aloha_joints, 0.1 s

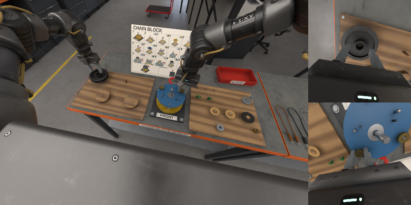R joints 115 1 -134 99 -44 19 -164, 514 -69 102, 0 0 -100, 18 98 0, 25. L joints 100 41 -128 59 -67 22 -72, 599 507 74, 0 0 -100, -3 -100 0, 58. Torso joints 796. Base. Camera 117 14 589, 51 10 -86, 19 -98 0
[1.751, 0.723, -2.228, 1.036, -1.168, 0.384, -1.251, 0.53, 2.002, 0.009, -2.337, 1.719, -0.765, 0.323, -2.856, 0.23, 0.796, 0.000, 0.000, 0.000]

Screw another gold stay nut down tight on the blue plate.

[1.750, 0.722, -2.228, 1.034, -1.168, 0.385, -1.252, 0.53, 2.004, 0.006, -2.342, 1.717, -0.760, 0.326, -2.890, 0.19, 0.796, 0.000, 0.000, 0.000]
